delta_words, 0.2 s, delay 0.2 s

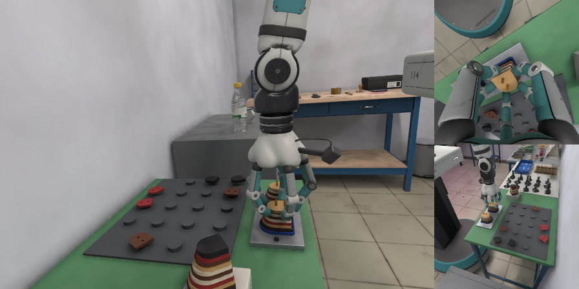R 98 250 448, 0 100 0, -99 0 14, 44, tips 0 -30 146, 28 -9 146, 17 24 146, -18 24 146, -29 -9 147. Base. Camera 303, -2 26 97, 100 9 0

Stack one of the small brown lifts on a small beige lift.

R up 6 near 1 open 6t500497500i503499500m502503500r499502500l496498500 B500500500
